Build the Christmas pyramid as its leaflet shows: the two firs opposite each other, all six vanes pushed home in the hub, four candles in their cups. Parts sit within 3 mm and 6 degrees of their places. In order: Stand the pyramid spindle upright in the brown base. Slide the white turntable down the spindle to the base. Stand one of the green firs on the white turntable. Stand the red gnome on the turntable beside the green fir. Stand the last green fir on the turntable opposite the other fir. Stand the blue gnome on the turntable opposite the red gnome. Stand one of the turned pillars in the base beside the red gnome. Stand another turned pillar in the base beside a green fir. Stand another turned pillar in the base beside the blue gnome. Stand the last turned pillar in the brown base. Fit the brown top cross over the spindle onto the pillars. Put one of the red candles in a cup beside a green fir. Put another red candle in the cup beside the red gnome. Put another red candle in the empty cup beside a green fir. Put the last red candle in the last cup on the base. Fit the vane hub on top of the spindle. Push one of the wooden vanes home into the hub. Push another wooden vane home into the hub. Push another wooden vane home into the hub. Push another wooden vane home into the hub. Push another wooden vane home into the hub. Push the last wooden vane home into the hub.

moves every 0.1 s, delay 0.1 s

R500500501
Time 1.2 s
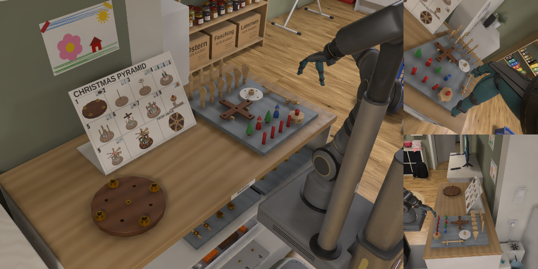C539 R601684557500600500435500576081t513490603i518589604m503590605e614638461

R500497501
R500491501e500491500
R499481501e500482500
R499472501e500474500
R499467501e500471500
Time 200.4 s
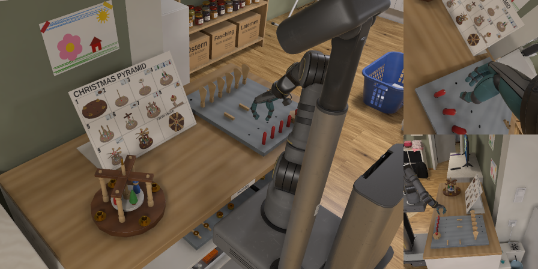C539 R561715539504600497408505540024t512521604i520558605m505558605e576626466

R529516500502488504500
R515514500
R506509500501496501500
R502503500
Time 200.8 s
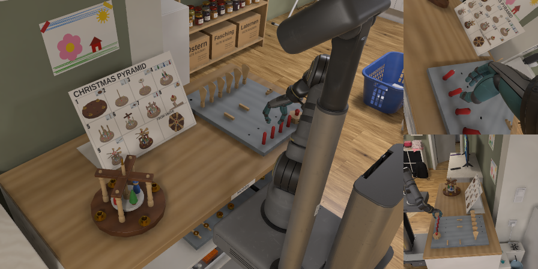C539 R571720539500600500404500528024t512521604i520558605m505558605e582630471

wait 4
R499500500
hold
R499500499
hold
R499500500
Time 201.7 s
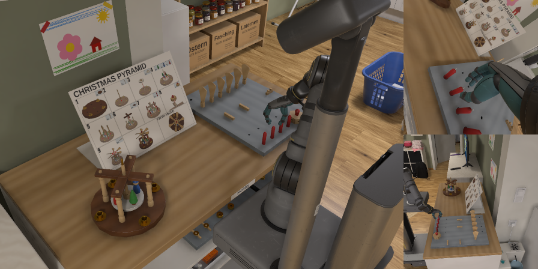C539 R571720539500600500404500528024t512521604i520558605m505558605e583631471

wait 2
R499511500
R499521501
R499528501
R499527501
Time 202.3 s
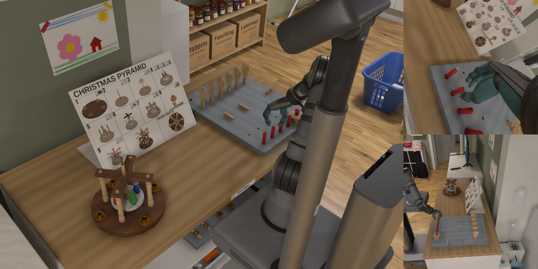C539 R571722539500600500404500527024t512521604i520558605m505558605e584631472

R500519500
hold
R500504500
Rt500503500i500498500m500497500
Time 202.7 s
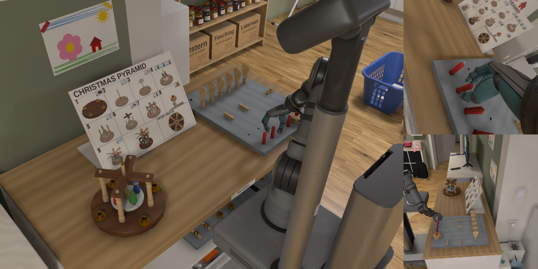C539 R571729539500600500404500528024t512521604i520558605m505558605e585634475

Rt500505500i500496500m500495500
Rt500505500i500496500m500495500
Rt500504500i500496500m500495500
Rt500504500i500496500m500495500
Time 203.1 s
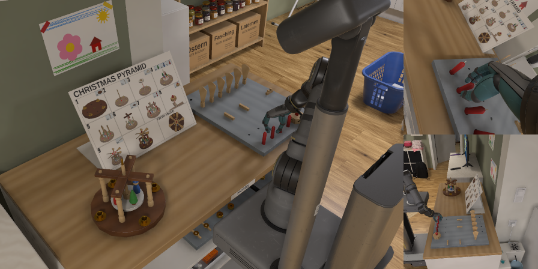C539 R571730539500600500404500528017t513524604i520555605m505554605e585634475

Rt500504500i500496500m500495500
Rt500504500i500495500m500495500
Rt500504500i500495500m500495500
Rt500499500i500495500m500499500
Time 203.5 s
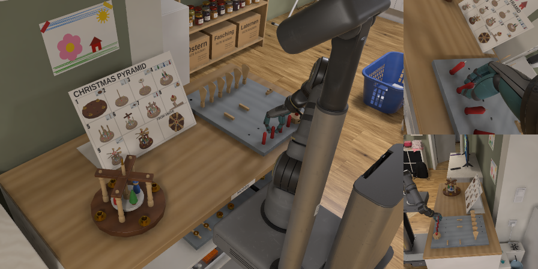C539 R571730539500600500404500528009t513528605i520550605m505548606e585634475

Rt500504499i500499500m500498499
Rt501509497i499498499m500497498
Rt501512496i499498498m500496497
R499499500t501509497m500497498
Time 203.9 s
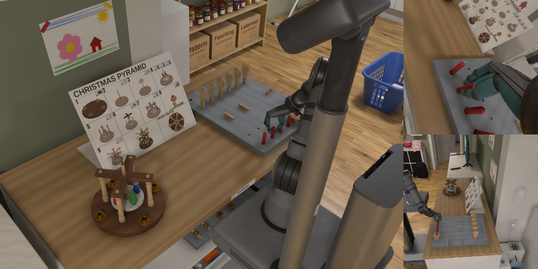C539 R571730539500600500404500528007t513528605i520549606m505547606e585634475

R499494500i499496498m500495498
R499487500i499495499
R500483500t500508498
R500482500m499495498
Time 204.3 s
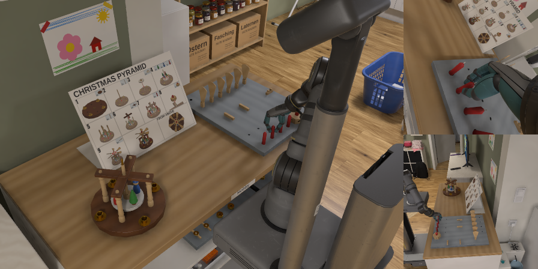C539 R571728539500600500404500528006t513530604i520549605m506547605e585634474

R500486500499500500500t500509497
hold
Rt501510497
hold
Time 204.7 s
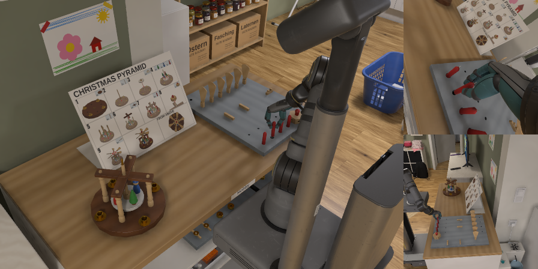C539 R571724539500600500404500528006t513530604i520549606m505547605e584632472

hold
R495491501501498501500
R488482501502496503500
R471478501504492505500
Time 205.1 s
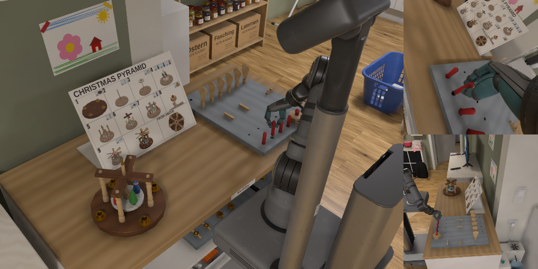C539 R570722539499600500404499527005t513530604i520549606m505547605e584632472

R454481501505489506500
R439488499505487507500
R430495497505486506500
R427501493504486506500
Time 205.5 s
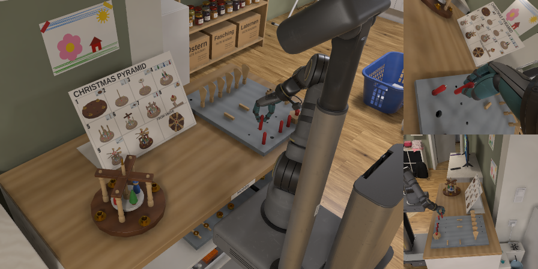C539 R556717539493600504402492516005t513530604i520549606m505547605e581630471

R426504490503486505500
R426505486502486504500
R427505484501486503500
R428505481500485503500
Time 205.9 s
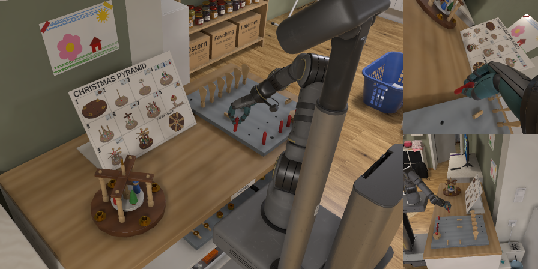C539 R534718537487599506401487500005t513530604i520549606m505547605e577630473

R428505478500485502500
R429504475499485502500t500509497i499494498
R429503473499486501500
R430502471499486500500
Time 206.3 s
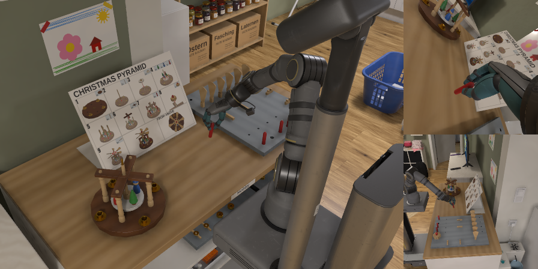C539 R511720530485599503402485484005t513530604i520549606m505547605e571632477

R431502470499486500500
R432501468499485500500
R433500467498485500500
R433498465498485499500
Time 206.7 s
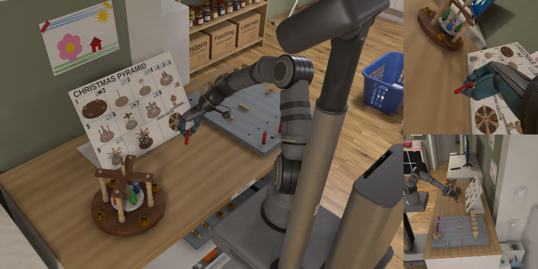C539 R490720521485599500406485470005t513530604i520549606m505547605e563634480

R433497464498486499500
R434496462499486498500
R436494461499486498500
R437492459499485498500t500510497m500495498
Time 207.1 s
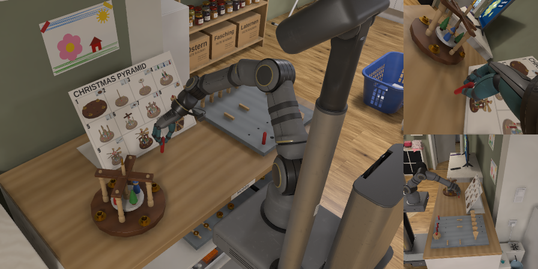C539 R469720509487599495411486456005t513530604i520549606m505547605e552638483

R439489457499485498500t500511497
R441486455499485497500
R444483453500485497500
R448480450501486497500i499494497
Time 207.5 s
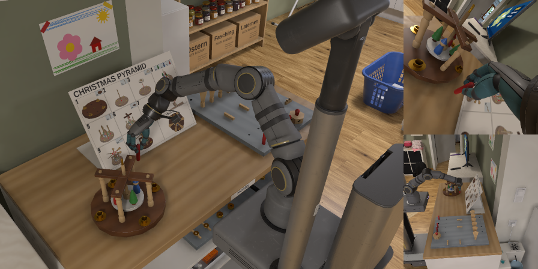C539 R450716496491599492419488442005t512530605i520549606m505547606e539643482

R453480449502486496500
R462493454503487496500
R473508463504488496500
R484520476
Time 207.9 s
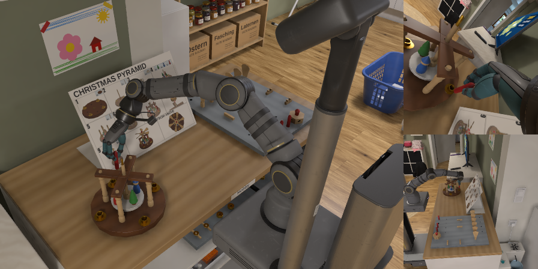C539 R436712481497600494429493430005t512530605i520548605m506547606e526648476

R493523488
R498517496
hold
hold
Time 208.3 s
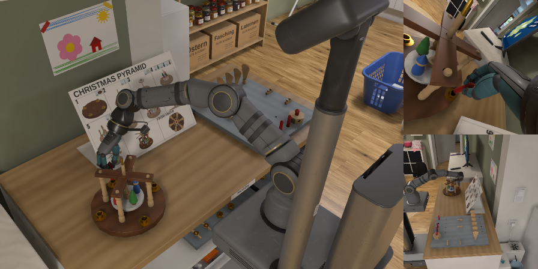C539 R433718477499600496432496427005t512530605i520548605m506547606e521653475

hold
hold
hold
Rt502511496m499494497
hold
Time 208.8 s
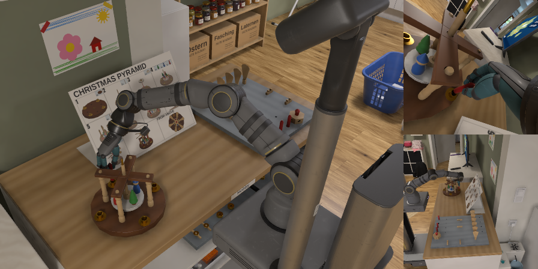C539 R433719477499600496432496427005t512530605i520548605m506547606e521653475

R502499501
hold
Rt501509497i499494498m500496498
Rt501507498i499495499m501497499
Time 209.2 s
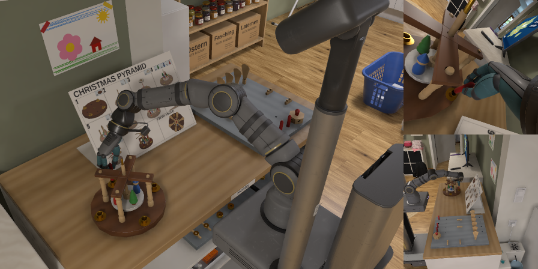C539 R434719477498600496432496427004t513530604i520549605m505546605e521653475

hold
hold
Ri498494498
R501500500501500500500
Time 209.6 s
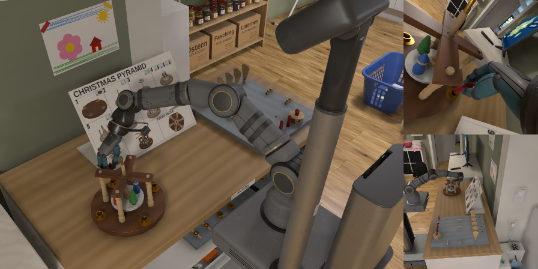C539 R434719477498600496432496427005t513530604i521549606m506546605e521653475

R500500500502500500500
Rt500508497
R500500500502500500500t500509497
R500501500502500500500
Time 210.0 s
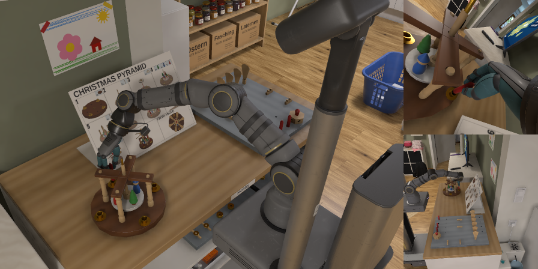C539 R434719477499600497432497427005t513530604i520549605m506546605e521652475

R501502500503500500500
R501503500m499496498
R501504500
R500506500t501510497i499493498
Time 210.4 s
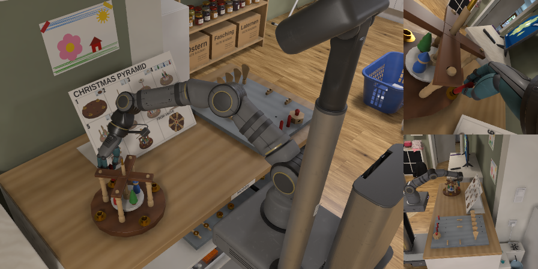C539 R434720477499600500432499427005t513530604i520549605m505546605e521652474

R500507501
R500507501
R501507501
R501507500
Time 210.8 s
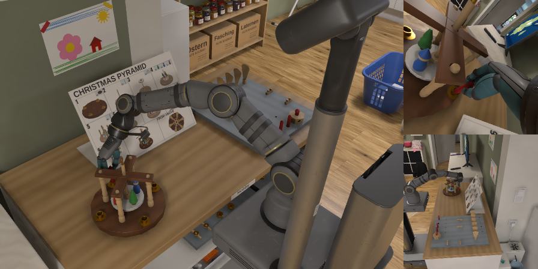C539 R434722477499600500432499427004t513530604i521549606m505546605e521653474

R501507500t501508498i498494498m500497499
R501507500t501507498i498495498
R501506501
hold
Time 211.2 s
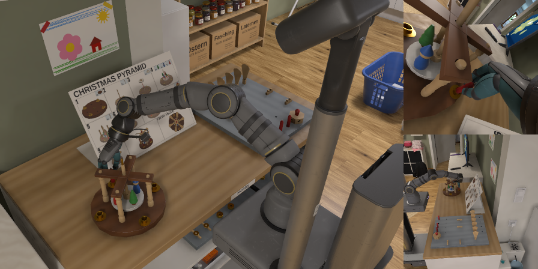C539 R434724477499600500432499427005t513530605i520549606m505546605e521653475

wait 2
Rt500506498i499496498m500498499
Rt500502500i500498500m500499500
Rt500499500i500501500m500501500
Rt500499500i500501500m500502500
